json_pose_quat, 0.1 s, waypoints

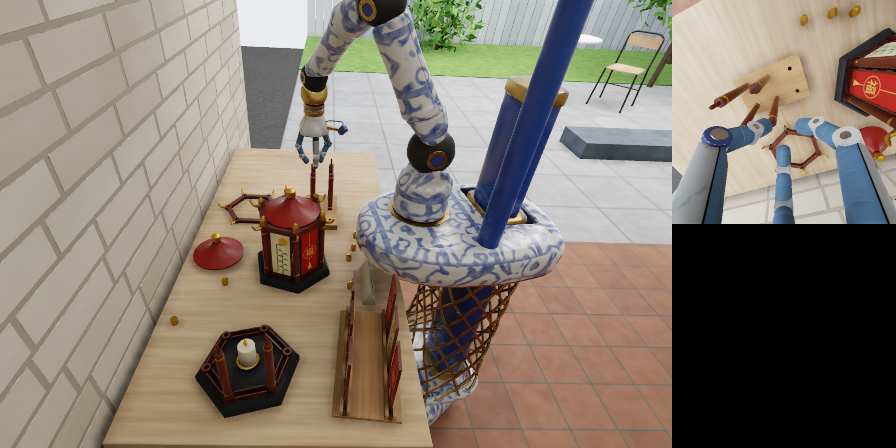R 306 -269 217, -1 0 -100, 87 50 0, 32, tips 0 -24 146, 20 12 146, -21 12 147. Base. Camera 439 778 765, -16 -79 -60, -98 17 4
{"arm": {"position": [0.306, -0.269, 0.217], "rotation": [0.005, -0.500, -0.866, 0.000], "gripper": 0.032, "thumb": [0.000, -0.024, 0.146], "index": [0.020, 0.012, 0.146], "middle": [-0.021, 0.012, 0.147]}, "base": [0.000, 0.000, 0.000]}

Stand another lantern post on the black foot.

{"arm": {"position": [0.305, -0.295, 0.207], "rotation": [0.001, -0.500, -0.866, 0.004], "index": [0.021, 0.012, 0.146]}, "base": [0.000, -0.001, 0.000]}
